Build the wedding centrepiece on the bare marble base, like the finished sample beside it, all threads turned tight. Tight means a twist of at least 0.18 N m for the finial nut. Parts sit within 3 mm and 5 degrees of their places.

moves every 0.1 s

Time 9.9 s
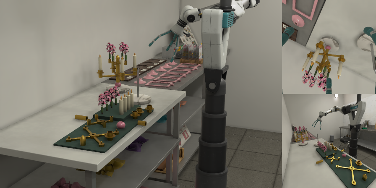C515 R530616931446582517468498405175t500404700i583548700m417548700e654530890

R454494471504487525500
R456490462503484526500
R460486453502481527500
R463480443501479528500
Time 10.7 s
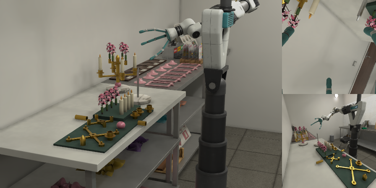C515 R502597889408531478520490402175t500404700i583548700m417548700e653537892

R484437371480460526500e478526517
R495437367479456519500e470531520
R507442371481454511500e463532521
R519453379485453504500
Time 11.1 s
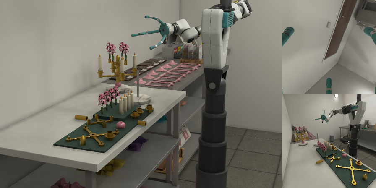C515 R502575844426503433565479427175t500404700i583548700m417548700e645547898

R529465389491454497500
R538479401497456492500
R543493413504459488500e451522515
R546506425511462485500e450515513
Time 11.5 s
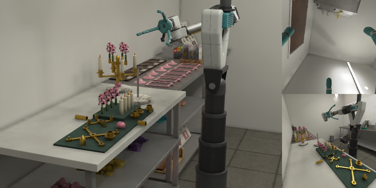C515 R518568809467504406589470467175t500404700i583548700m417548700e629556904

R546517438517465483500e449510511
R544528451523470482500e449509508
R539537464528475482500
R532543476532480483500
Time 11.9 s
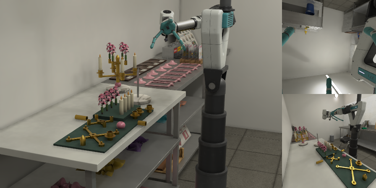C515 R535579794503532405589457488175t500404700i583548700m417548700e611560907

R525546487534485485500
R517547497536490487500e453496500
R510546506538495490500e456494498
R502543513538499493500e457493496
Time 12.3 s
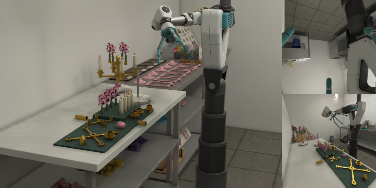C515 R542597795520565427584451479175t500404700i583548700m417548700e594559907

R495539518538502495500e458492495
R489534522536505498500e462491494
R484529524534507500500e464488493
R481524525532509503500e469487493
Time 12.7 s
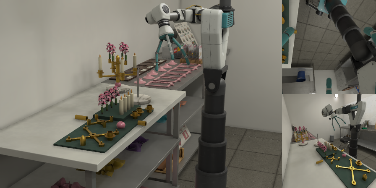C515 R538611804519588457581462456175t500404700i583548700m417548700e580556905

R479518524529510504500e472486493
R478512523526510506500e476487493
R478508521523510507500e477489492
R479505518520509507500
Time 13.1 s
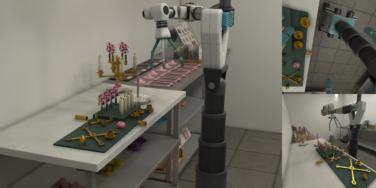C515 R529616814509598483577482439175t500404700i583548700m417548700e570552902

R481503515516508507500
R484500512513507506500
R488499509510506505500
R491499506507504504500
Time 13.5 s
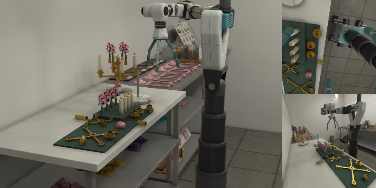C515 R523617820502600497572497431175t500404700i583548700m417548700e564549899

R495499503
R498499501502501501500
hold
hold
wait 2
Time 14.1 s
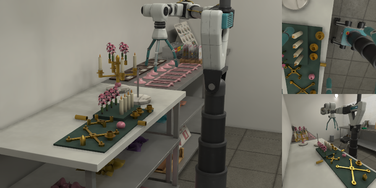C515 R522617821500600500571500430175t500404700i583548700m417548700e563548899

hold
R501498497
R501498496
hold
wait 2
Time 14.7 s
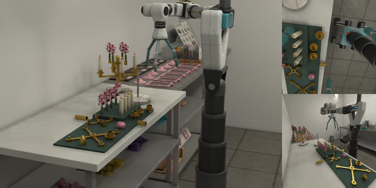C515 R522617820500600500571500430175t500404700i583548700m417548700e562548899

R497496495t500501500i499500500m501500500
R493495489t500507500i494497500m506497500
R485501479499499498500t500512500i490494500m510494500
R478510470498498497500t500511500i490494500m510494500
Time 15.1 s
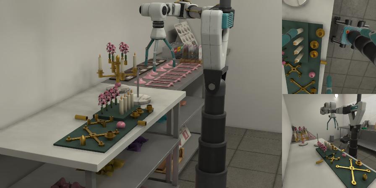C515 R520616816501600499572498431158t500414700i574543700m426543700e559548897

R470520460496498495500t500511500i491494500m509494500
R465527454495498494500t500511500i491494500m509494500
R462532450495498494500t500511500i491495500m509495500
R461534449495497495500t500511500i490495500m510495500
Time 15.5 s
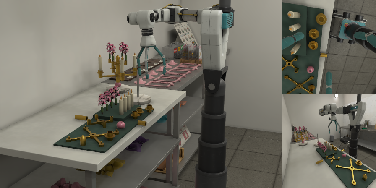C515 R508625801509599494573490433130t500429700i562536700m438536700e543554886

R461535449495498495500t500511500i490495500m510495500
R462535449495498495500t500511500i490494500m510494500
R462536449495498496500t500511500i490494500m510494500
R462536449495498496500t500511500i490494500m510494500
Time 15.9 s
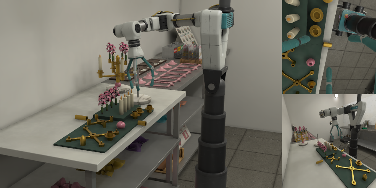C515 R496637784516598489574481435099t500445700i549528700m451528700e529563872

R462535449495498496500t500511500i490494500m510494500
R461536449495498496500t500512500i490494500m510494500
R462537450494498496500t500511500i490494500m510494500
R463537451494497495500t500505499i494497499m506497499
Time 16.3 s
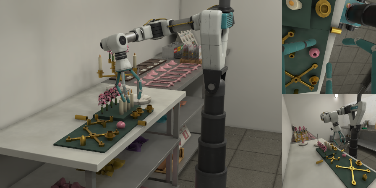C515 R483650767522596484574472439069t500460700i536521700m464521700e519572854

R466536455495498496500t500502500i499499500m501499500
R470535460496498497500t500502500i498499500m502499500
R479531471t500507499i493496499m508496499
R487525482498500500500t500502500i497498500m503498500
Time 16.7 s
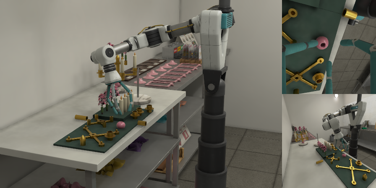C515 R475660755527594480574466442061t500463699i532519699m468519699e514580836

R494515491t500498500i502501500m498501500
R498507496
R500502498
hold
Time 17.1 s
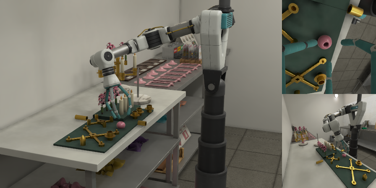C515 R473664753527594479574466442065t500461699i534519699m466519699e514582833

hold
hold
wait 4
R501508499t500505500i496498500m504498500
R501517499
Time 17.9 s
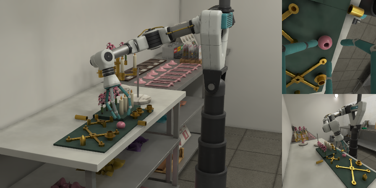C515 R473665753526594479574466442060t500464699i532518699m468518699e514582833

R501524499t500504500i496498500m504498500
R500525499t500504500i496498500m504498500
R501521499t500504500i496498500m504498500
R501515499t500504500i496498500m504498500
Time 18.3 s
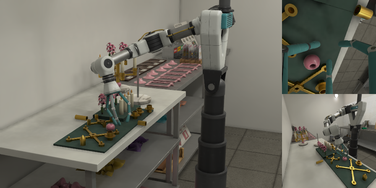C515 R473673753527594479574466442049t500470699i527516699m473516699e515586831

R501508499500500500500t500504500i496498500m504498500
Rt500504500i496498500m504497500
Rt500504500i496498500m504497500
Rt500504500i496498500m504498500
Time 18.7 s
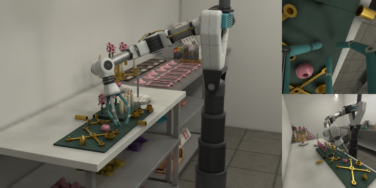C515 R473675753527594479574466442038t500475699i522513699m478512699e515587830

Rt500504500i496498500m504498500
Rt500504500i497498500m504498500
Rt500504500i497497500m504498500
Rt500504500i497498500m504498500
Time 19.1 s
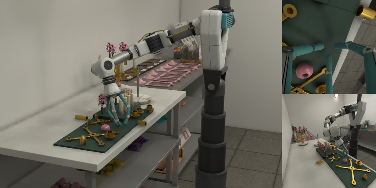C515 R473675753527594479574466442028t500480699i518511699m483510699e515587830

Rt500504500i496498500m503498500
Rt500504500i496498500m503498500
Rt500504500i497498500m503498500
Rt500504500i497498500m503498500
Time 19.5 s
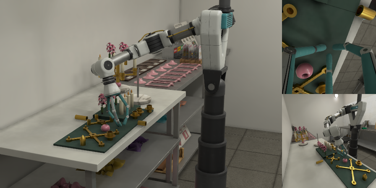C515 R473675753527594479574466442016t500486699i513508699m487507699e515587830

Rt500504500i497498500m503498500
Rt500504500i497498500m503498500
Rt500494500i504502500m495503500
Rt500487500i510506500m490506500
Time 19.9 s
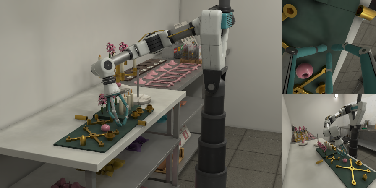C515 R473675753527594479574466442018t500485699i513508699m487508699e515587831

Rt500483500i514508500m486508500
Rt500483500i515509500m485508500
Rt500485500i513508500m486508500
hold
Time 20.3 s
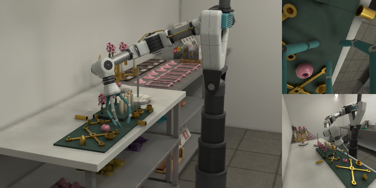C515 R473675753527594479574466442059t500465699i532518699m468518699e515587831

Rt500494500
R500500499t500495500
R500496499t500495501
R500486499t500495501
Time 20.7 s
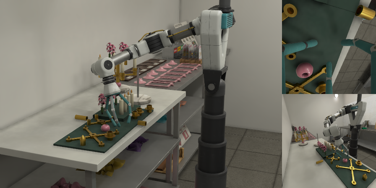C515 R473674753527594479574466442066t500460699i533520699m466520699e515587831

R501476499t500496501
R501470499t500501500
R501472499t500502500
R501481498t500502500
